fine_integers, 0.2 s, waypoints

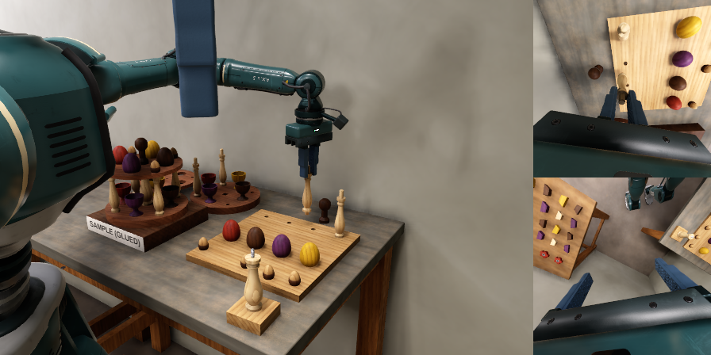R 298 -292 456, 0 0 -100, 0 100 0, 110. L 534 371 161, 0 0 -100, -87 -50 -1, 18. Base. Camera 303 -603 492, 12 94 -33, 99 -13 -1
29775,-29172,45566,27,31412,15,11000,53438,37070,16097,-27149,15702,-19,1834,0,0,0

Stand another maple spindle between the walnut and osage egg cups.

29755,-29125,45586,28,31411,7,11000,51506,41368,18297,-27178,15719,108,938,-2,4,0
